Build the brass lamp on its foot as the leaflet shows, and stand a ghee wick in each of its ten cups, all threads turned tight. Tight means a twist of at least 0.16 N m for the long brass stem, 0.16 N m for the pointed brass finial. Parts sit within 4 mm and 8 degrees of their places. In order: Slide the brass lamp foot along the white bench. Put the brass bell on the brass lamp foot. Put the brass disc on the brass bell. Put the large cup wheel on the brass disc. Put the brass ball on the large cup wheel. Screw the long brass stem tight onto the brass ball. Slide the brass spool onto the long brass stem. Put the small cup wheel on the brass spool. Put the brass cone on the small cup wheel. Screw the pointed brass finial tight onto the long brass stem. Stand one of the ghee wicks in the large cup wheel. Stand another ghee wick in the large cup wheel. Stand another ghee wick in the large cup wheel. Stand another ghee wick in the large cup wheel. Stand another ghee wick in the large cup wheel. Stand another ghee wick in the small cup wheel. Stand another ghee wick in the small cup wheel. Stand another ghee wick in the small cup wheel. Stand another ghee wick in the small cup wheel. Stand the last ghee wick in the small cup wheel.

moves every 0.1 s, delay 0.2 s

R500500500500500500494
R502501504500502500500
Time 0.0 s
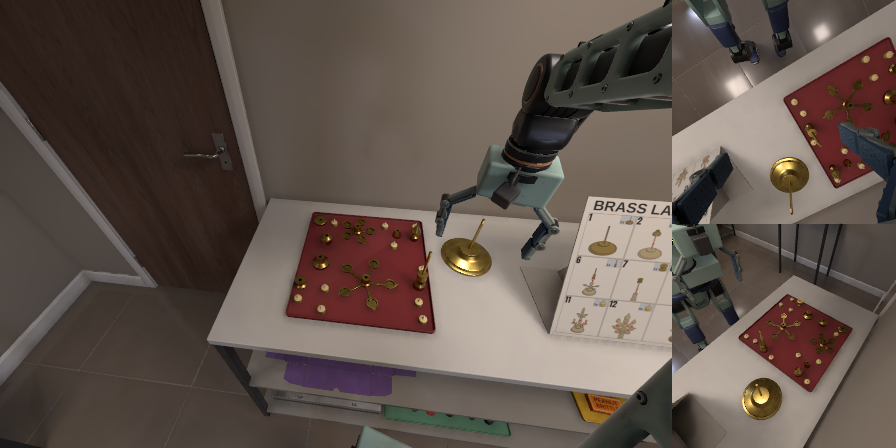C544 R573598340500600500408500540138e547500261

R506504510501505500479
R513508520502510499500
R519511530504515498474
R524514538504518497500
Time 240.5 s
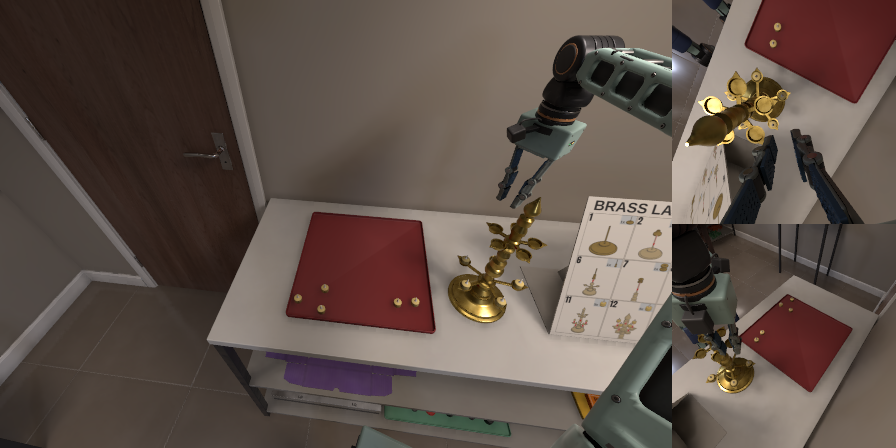C544 R604600380501600500444501583024e597535293

R461515479500497500500e500484481
R458521478500496501505e498485484
R458526479500496501500e498490488
R461527481500496501500e498493493
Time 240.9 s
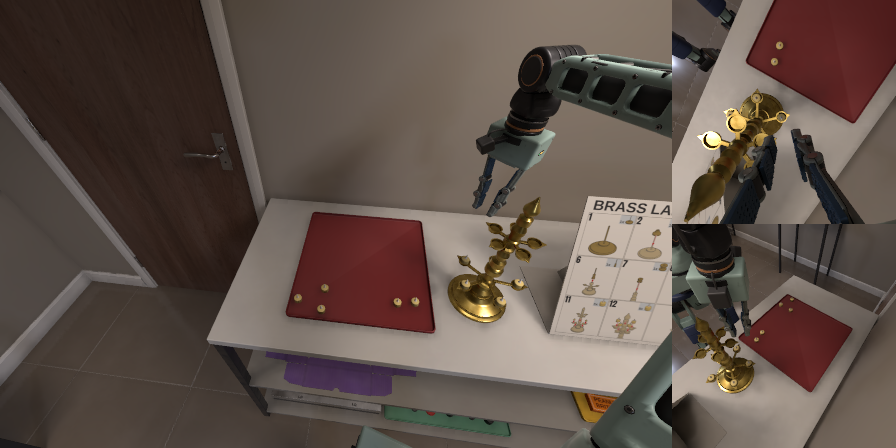C544 R587606372501600500439500580029e596529286

R462528482500496501500e497495497
R461530481499496501504e496497500
R463532482499496500500e496500504
R466534484500496500500
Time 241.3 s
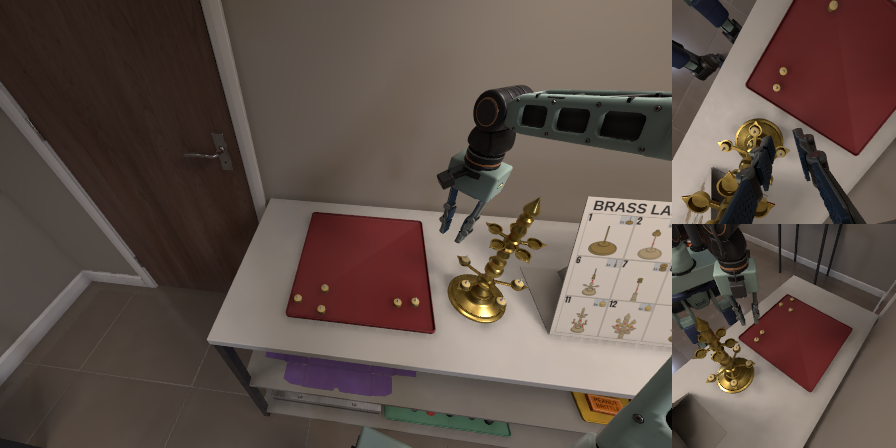C544 R567621363501600500434501575033e595526284

R468538485500496501500
R471540486500496501504
R475543488500496501500e499512518
R479546490500496501500e500517521
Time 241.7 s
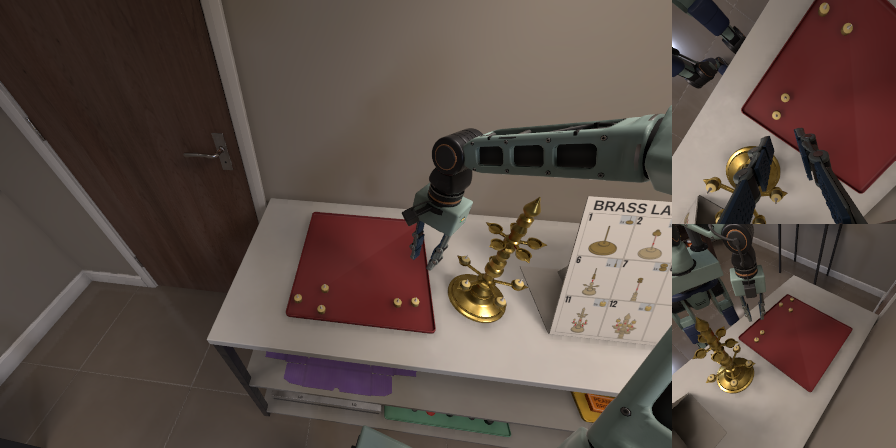C544 R555635358501600500430501572037e592527289

R486546493500496500500e499519522
R491541496500497500503e499518519
R495531498501498501500e500514514
R498518499501498501500e501509508
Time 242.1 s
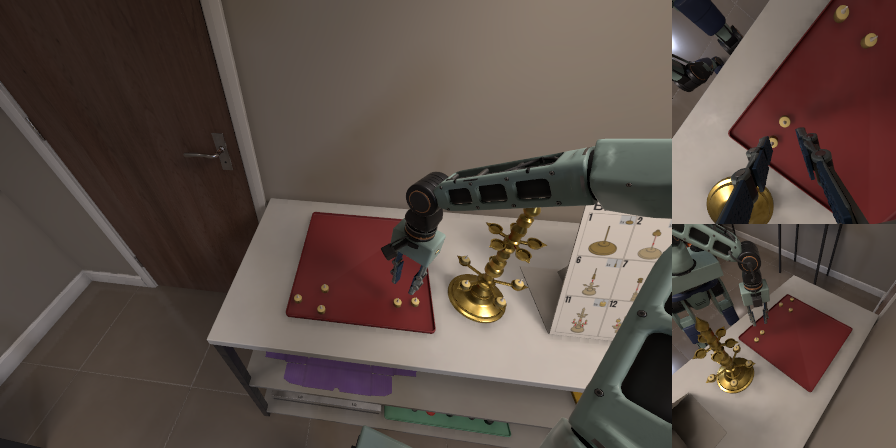C544 R548656355501600500426501568040e592535298

R500509499500499500500
R501505500
hold
R500500500
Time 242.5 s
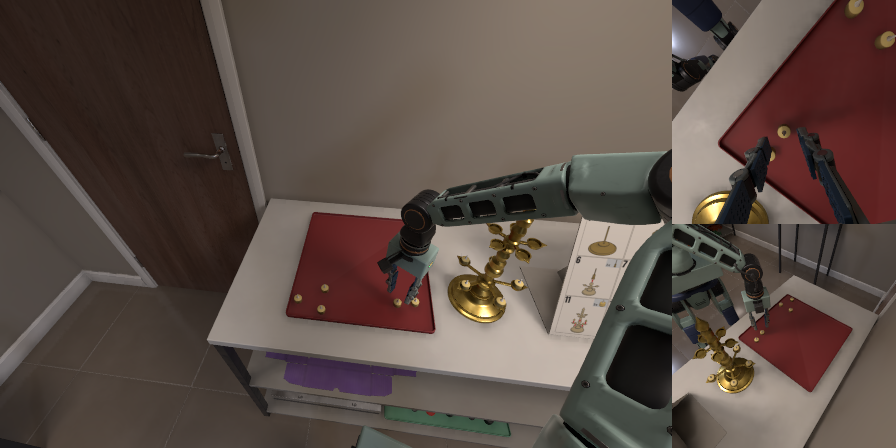C544 R548661354501600500426501567040e592538301

hold
hold
R500505500
R500511500
R500517500
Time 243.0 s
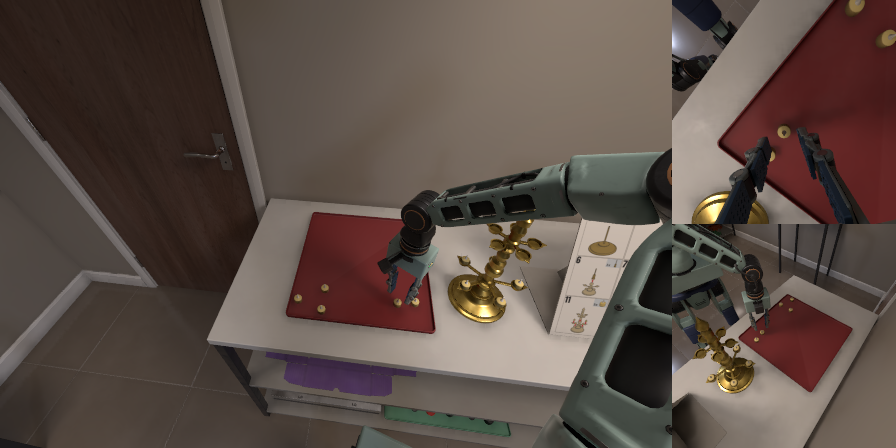C544 R548661355501600500426501567040e592538302

R500520500
R500518500
R500513500
R500507500e502506502
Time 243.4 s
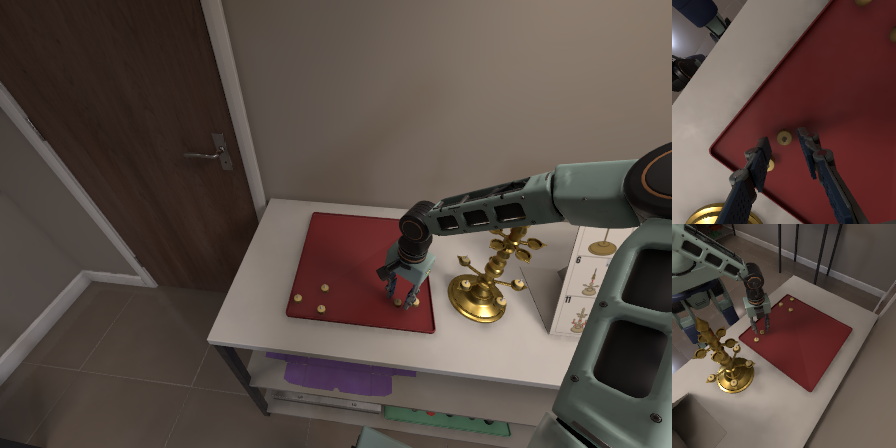C544 R548669354501600500425501567040e591542305

hold
hold
R500500500
R500500500500500500480
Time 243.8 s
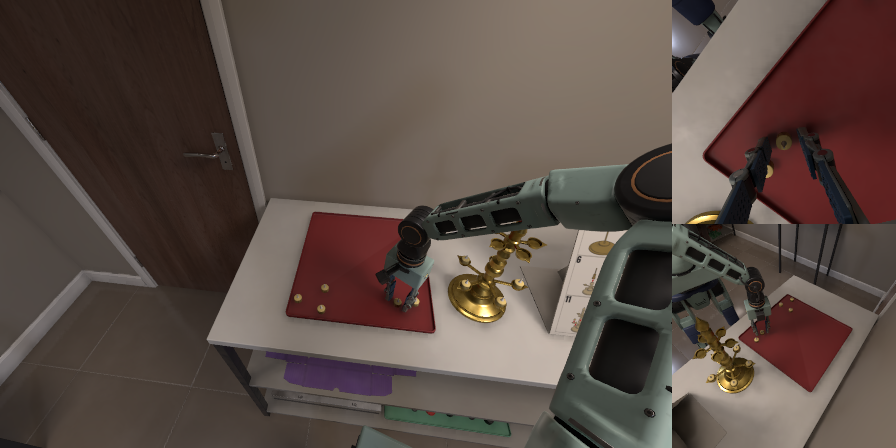C544 R548671355501600500425500567040e592544306

hold
hold
hold
hold
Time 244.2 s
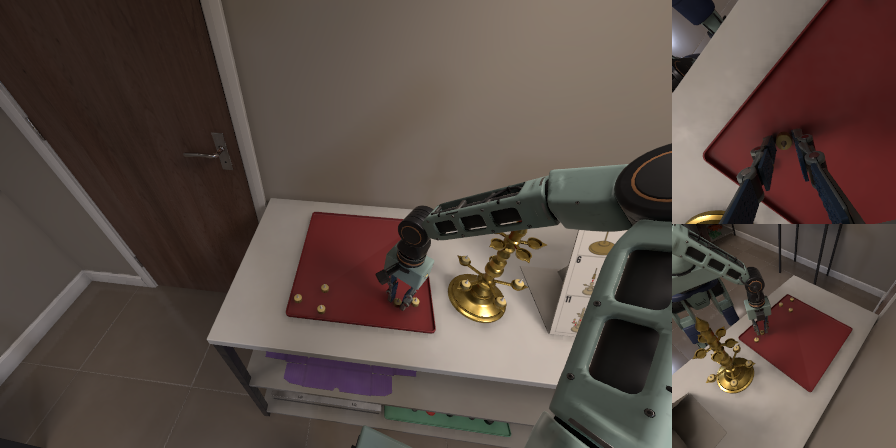C544 R548671355501600500425500567021e592544306

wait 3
R500492500
R500482500
R501470501500501500500
R503460502500503500500e503480481
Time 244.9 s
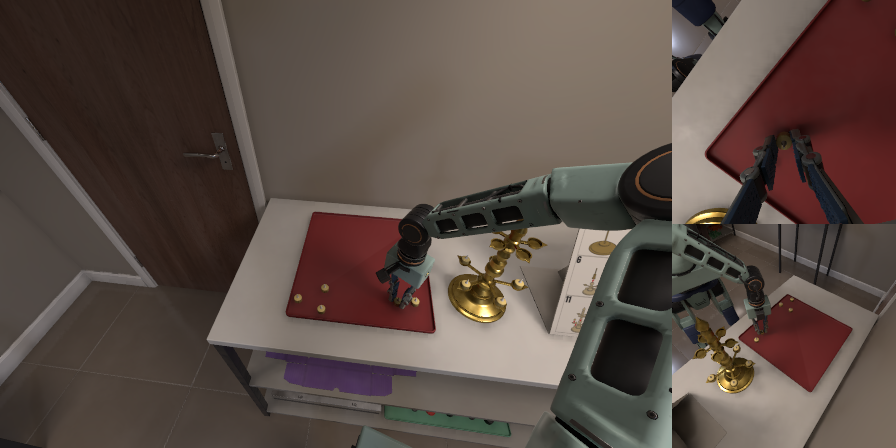C544 R548667355501600500426500567021e591541304

R507453503500503500500e504478477
R512450505500504500500e503478475
R517450508500504500500e503481476
R521452511499504500500e504485479
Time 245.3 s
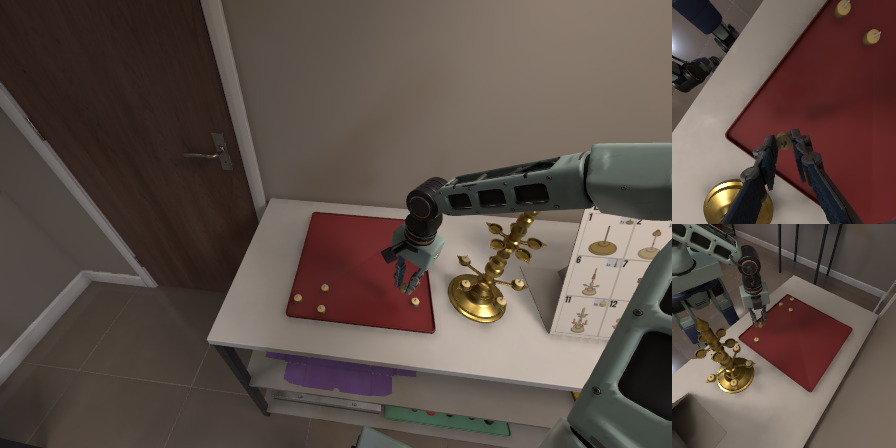C544 R551648356501600501429500570021e592532294

R527454513499504500500e504489482
R531457515499504500500e505493485
R535460517500504500500e505497489
R537465518500504500500e505500494
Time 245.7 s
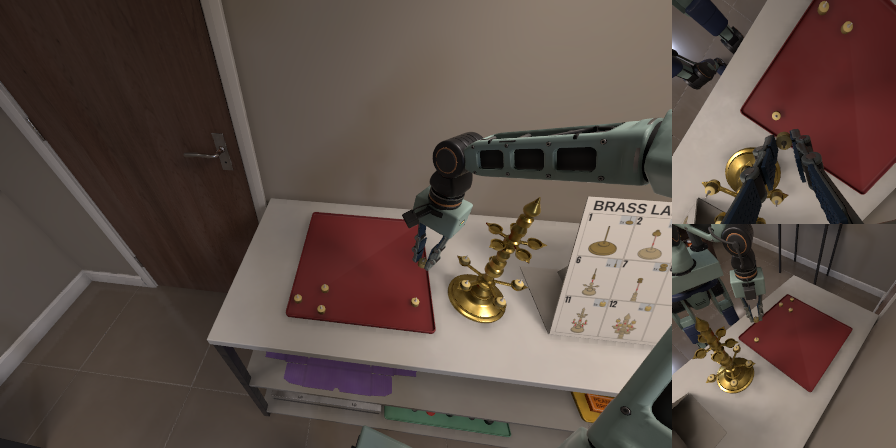C544 R562627361501600500433500574021e594526286

R539468519500504500500e505503498
R541470519500504500500e504505502
R543471520500504499500e504507506
R542472520500504499500
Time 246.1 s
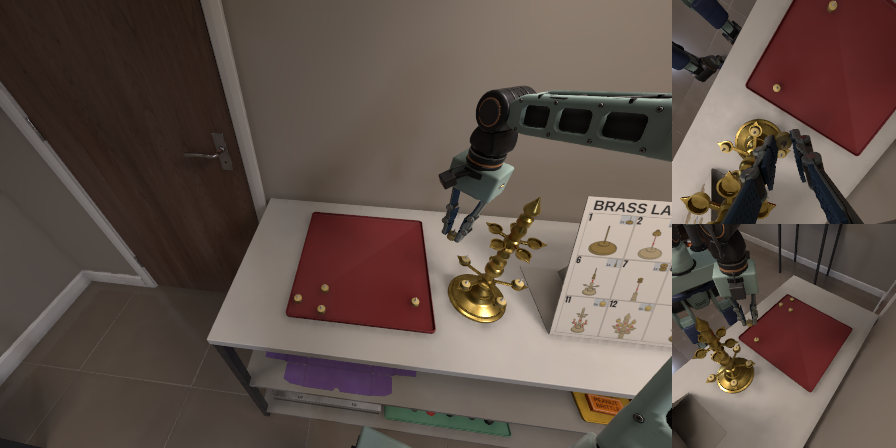C544 R579612368500600500438500578021e596527284

R543476521500504499500
R543481519500503499500
R540490514500503499500
R534501505500503499500
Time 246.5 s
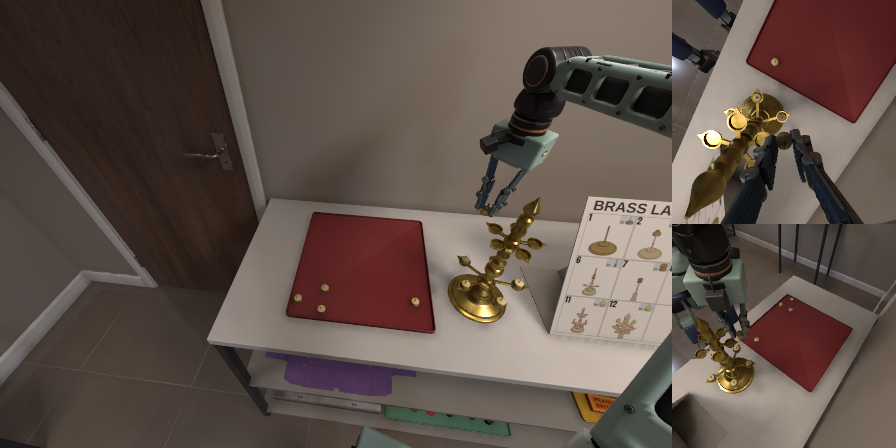C544 R598601377500600500442500581021e597532289

R528509490500503499500e513504489
R522513477
R515512476501502500500
R506507484
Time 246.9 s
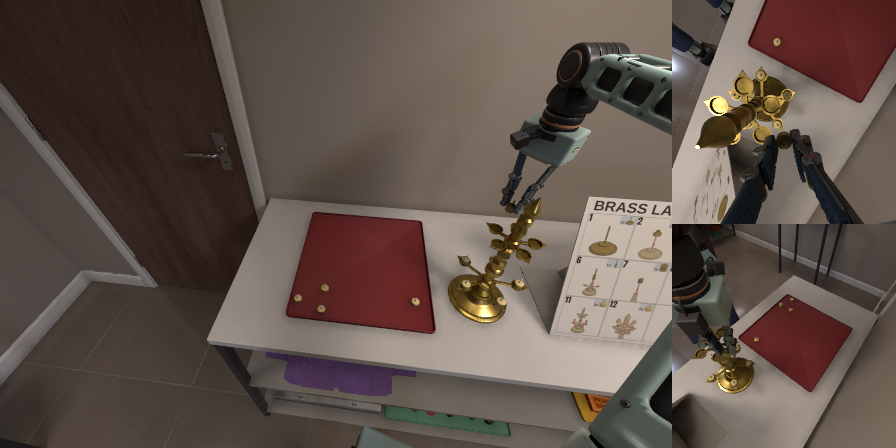C544 R611605372501600500446501584021e602534287

R502504492500501500500
R501502496
R501501498
hold
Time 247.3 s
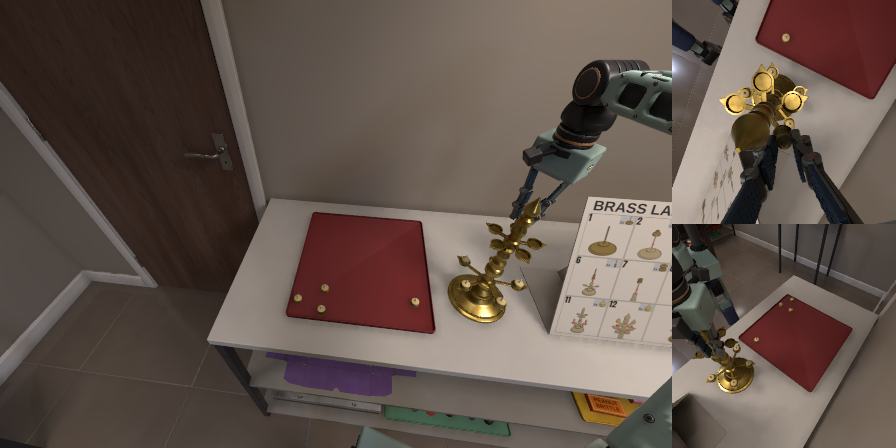C544 R612607368501600500447500585021e604532281

hold
R499503500
R498507500
R498508500
R499507500
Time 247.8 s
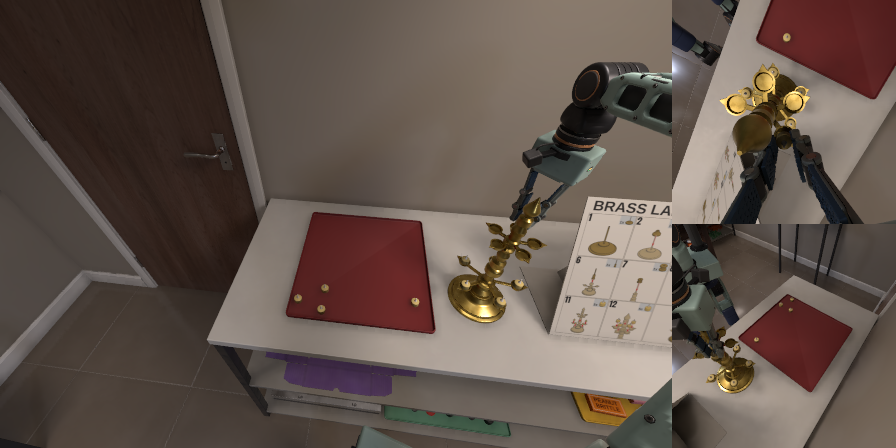C544 R612608368501600500447500585021e604532281

R500505500
R501503500500500500511
hold
R500500500
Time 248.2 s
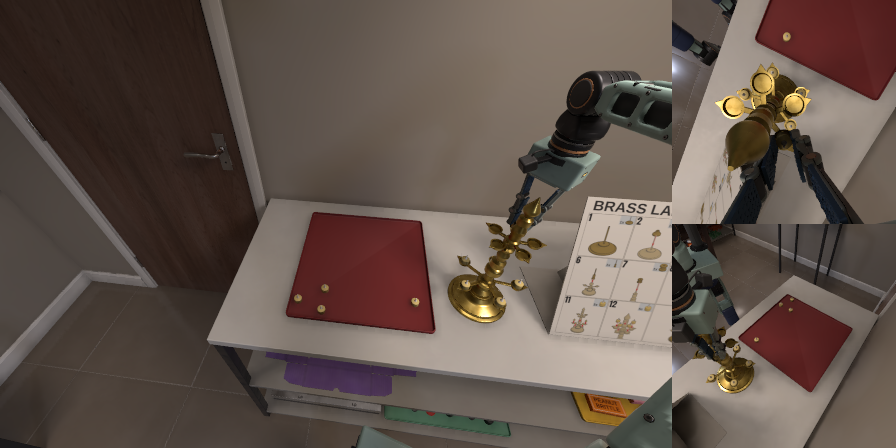C544 R612610368501600500447500585021e604533281

hold
hold
hold
R500492500
R500484501
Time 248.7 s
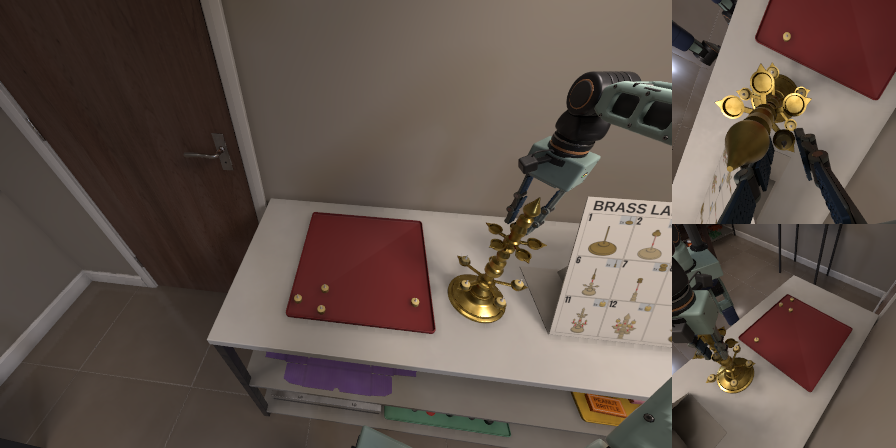C544 R612610368501600500447500585032e604533281

R498479504500496500500
R495479509500492500500
R490484520500489500500e494510521
R485489530500486500500
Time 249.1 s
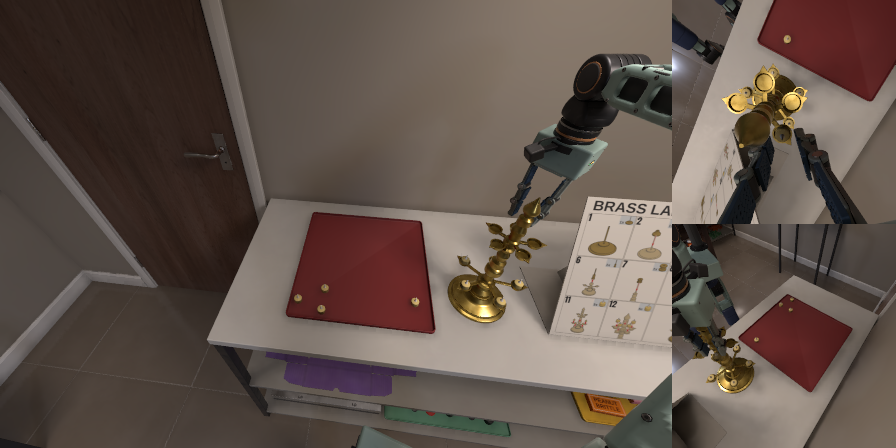C544 R611602370501600500442500581032e602532283

R481497532500485500500
R477503526500485499500
R467510516500483499500
R457515508500481500500e494502508
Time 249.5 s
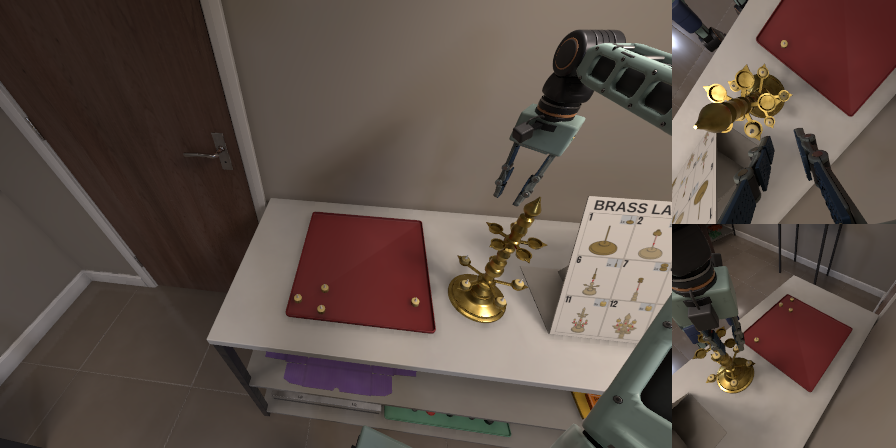C544 R603600382500600500426500567032e597537295

R451519502500480500500e497500503
R451520497501479500500e498498501
R450520494501479500500e498498500
R451519492500479501503
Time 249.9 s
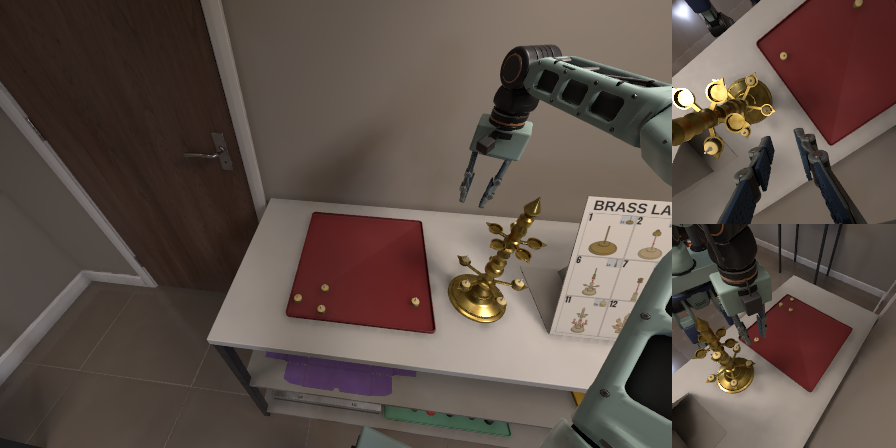C544 R583608384501600500409501542032e595538298

R451521490500479501500
R451521489500479501500
R453520489500479500500e494504509
R453520489500480500500e494507511
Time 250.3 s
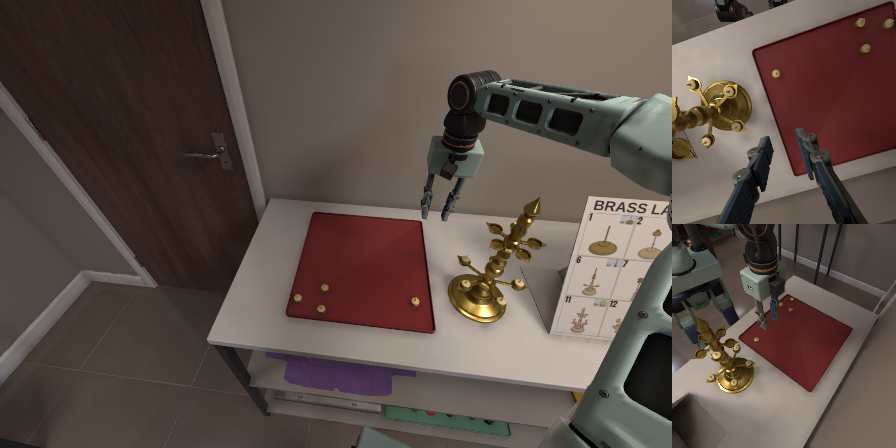C544 R562617380501600500401501511035e593537300

R452521488500480501500
R453520487500479501500
R452521486499479501500
R452521487500479500503e487511517
